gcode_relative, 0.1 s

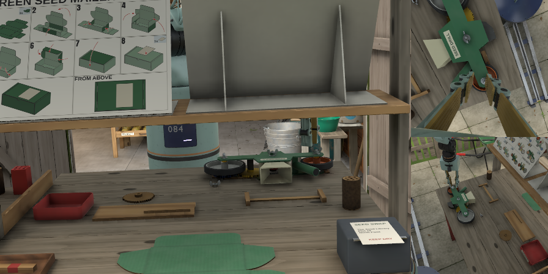R 579 429 965, 0 0 -100, -86 51 0, 33. Camera 2398 171 1363, -98 -3 -21, -2 100 -5

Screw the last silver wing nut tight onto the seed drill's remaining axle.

G91 G1 X7.3 Y-20.2 Z0.8 A0.0 B0.0 C2.0 S32.5
